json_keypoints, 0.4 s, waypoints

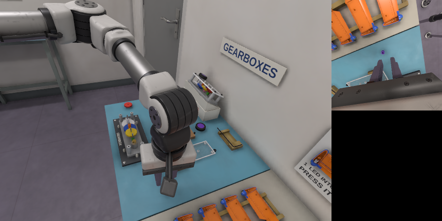R 445 -425 46, 1 2 -100, -65 76 1, 22. Base. Camera 241 -512 444, 70 33 -63, 47 -88 5
{"arm": {"points": [443.6, -427.4, 165.7, 458.3, -441.1, 45.5, 431.3, -409.1, 45.9]}, "base": [0.0, 0.0, 0.000]}

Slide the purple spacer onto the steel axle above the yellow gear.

{"arm": {"points": [435.4, -441.8, 154.1, 449.6, -457.6, 34.1, 421.3, -426.7, 34.0]}}
